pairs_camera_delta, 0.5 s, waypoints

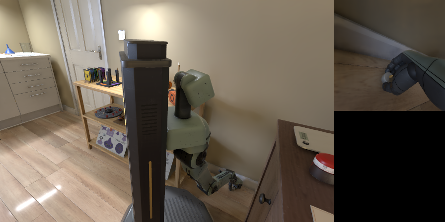R 569 665 1387, -3 91 42, 88 -17 43, 29, tips 19 30 149, 31 79 150, 8 79 150, -13 49 72. Base. Camera 1185, 3 -91 -42

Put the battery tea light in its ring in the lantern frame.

position x=-1 y=-42 z=-20 rotation rx=-0.1 ry=-0.1 rz=-0.4 grip=-15 thumb thumb_x=+2 thumb_y=+17 thumb_z=-4 index index_x=-1 index_y=-9 index_z=-2 middle middle_x=+0 middle_y=-7 middle_z=-2 ring ring_x=+0 ring_y=+1 ring_z=-4 | base forward=+0 left=+0 turn_left=+0.0
